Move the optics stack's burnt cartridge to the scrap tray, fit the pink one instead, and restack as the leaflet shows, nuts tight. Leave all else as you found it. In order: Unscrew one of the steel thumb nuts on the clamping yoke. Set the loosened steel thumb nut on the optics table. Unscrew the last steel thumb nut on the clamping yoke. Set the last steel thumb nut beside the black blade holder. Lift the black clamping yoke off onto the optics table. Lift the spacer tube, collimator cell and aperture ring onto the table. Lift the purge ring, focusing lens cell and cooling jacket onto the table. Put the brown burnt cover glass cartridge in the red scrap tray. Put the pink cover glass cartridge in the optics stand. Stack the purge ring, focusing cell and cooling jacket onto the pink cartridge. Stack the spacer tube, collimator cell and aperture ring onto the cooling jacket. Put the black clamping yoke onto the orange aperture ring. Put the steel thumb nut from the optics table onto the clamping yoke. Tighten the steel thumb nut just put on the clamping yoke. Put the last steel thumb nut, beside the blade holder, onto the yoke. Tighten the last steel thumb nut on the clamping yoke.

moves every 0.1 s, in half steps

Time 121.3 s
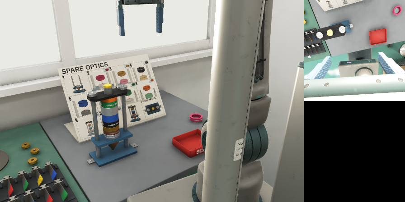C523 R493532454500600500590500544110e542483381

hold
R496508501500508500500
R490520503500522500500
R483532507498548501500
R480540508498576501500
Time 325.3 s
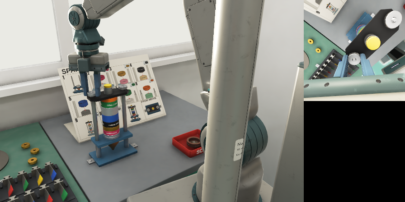C523 R454577445500600500596500473027e523488400

R503502503500622500500e499500498
R503502503499622498500
R502502501499622498500
R502502501499622498500
R504502501499618498500
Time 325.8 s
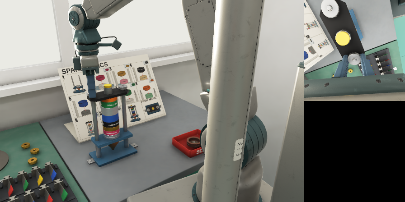C523 R454577445500600500518500402027e522488398

R504502501499608498500
R504502501498590499500
R504502501498554499500
hold
hold
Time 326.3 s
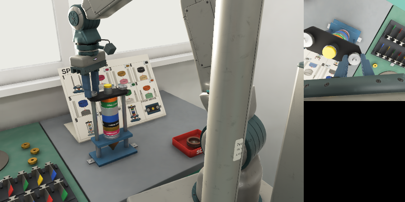C523 R454577445500600500455500410027e521488397

R500500500500500500500
hold
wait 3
R502500501500500500512
hold
R500500500
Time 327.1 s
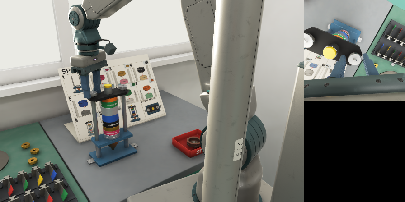C523 R454577446500600500455500411039e521488397

hold
R500500500500480500500
R502500499500446500500
R504500499500414500500
R502500499500392500500
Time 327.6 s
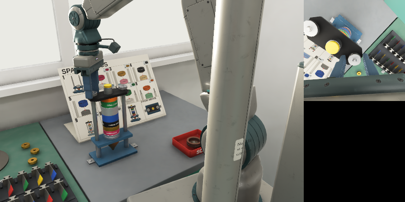C523 R454577445500600500489500401039e521488398

R500500500500382500500
R500500500500378500500
R500500500500378500500
R501500502500378500500
R501500502500378500500
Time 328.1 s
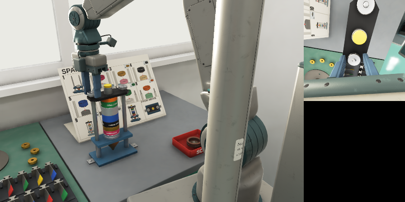C523 R454577445500600500583500445039e523488400

R500500500500380500500
R500500500500380500500
R500500500500378500500
R500500500501378502500
R500500500501378502500
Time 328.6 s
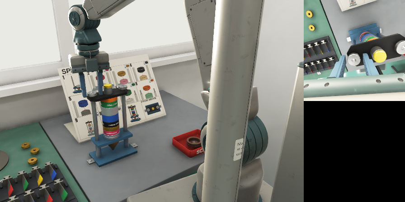C523 R454577445500600500586500550039e524488402

R500498500500378500500
R500500500500378500500
R500500500500378500500
R502500499500380500500
R500500500501380502500
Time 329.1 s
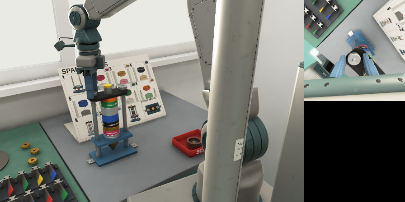C523 R454577445500600500493500600039e526489404

R501500502501378502500
R501500502502378499500e512504519
R500500500502378499500
R500500500500384500500
R502498499500394500500
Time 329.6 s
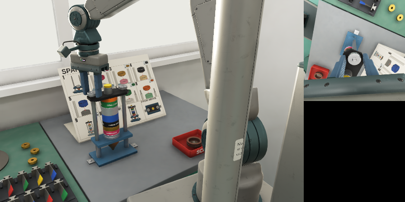C523 R454577446500600500408500539039e528490409

R500500500501420502461
R500500500501460502500
hold
hold
R502500499500516500500
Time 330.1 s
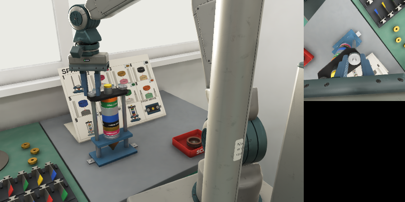C523 R454577446500600500400500504027e529490410

R502500499500546500500
R502500499500578500500
R502500499498602499500
R502500499498616499500
R500500500499622498500
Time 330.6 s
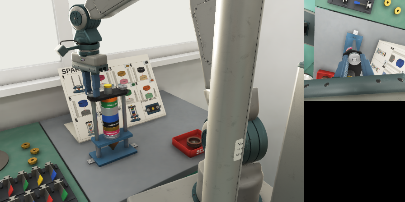C523 R454577445500600500428500569027e527489407

R500500500499622498500
R500500500499620498500
R500500500498622499500
R500500500498622499500
R501500502500622500500
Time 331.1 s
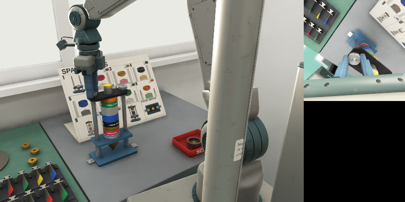C523 R454577445500600500530500595027e525488403

R501502502500622500500
R501502502498622501500
R501502502498622501500
R501502502500622500500
R501502502500622500500
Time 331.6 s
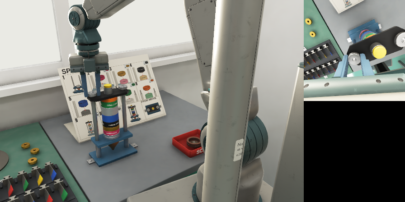C523 R454577445500600500599500515027e523488401

R501502502500622500500
R502502501498622501500
R502502501498614501500
R502502501499598498500
R502502501499588498500
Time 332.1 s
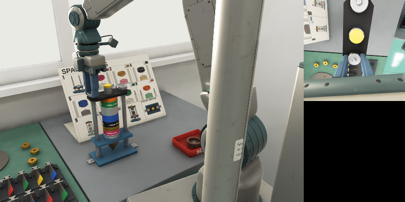C523 R454577445500600500564500423027e522488399

R502500501499590498500
R502500501499592498500
R502500501500590500500
R502500499500572500500
R500500500500538500500
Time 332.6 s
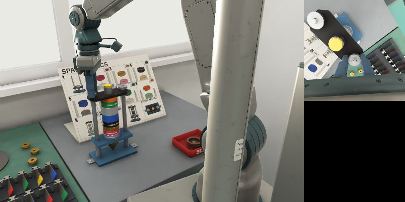C523 R454577445500600500494500400028e521488397

hold
hold
R501500502500502500517
hold
R500500500500500500500
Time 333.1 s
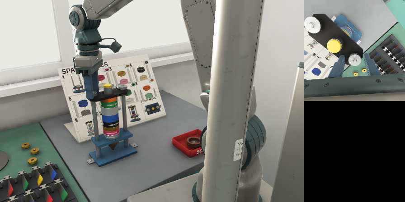C523 R454577445500600500488500401044e521488397

hold
hold
R500490500
R500476500500500500540
R500450500500500500540
R502428499500500500540
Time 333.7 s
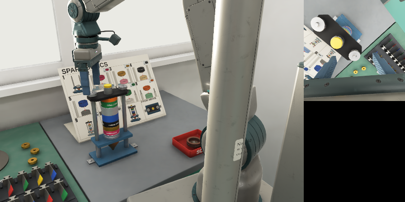C523 R454570445500600500488500401098e522487396

R505416494500500500526
R510418486
R523436466
R536460447
R545480434
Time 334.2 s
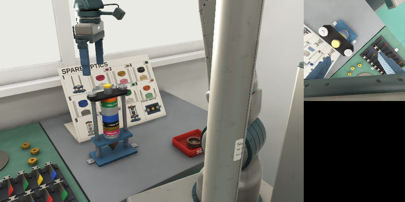C523 R460554437500600500488500401110e530485389

R547494433
R538500447
R525500467
R510500486
R503500495
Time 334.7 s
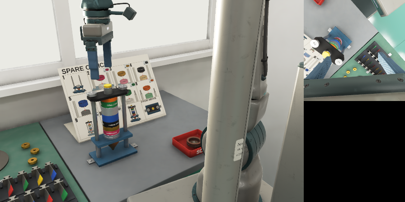C523 R467553427500600500488500401110e540483380

hold
hold
hold
hold
hold
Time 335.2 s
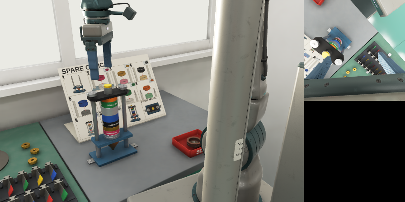C523 R467553427500600500488500401110e540483380

hold
hold
hold
hold
hold
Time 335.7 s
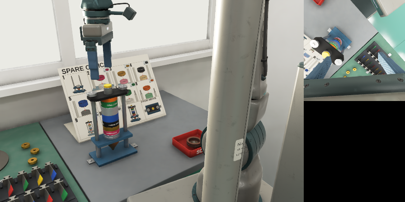C523 R467553427500600500488500401110e540483380

done
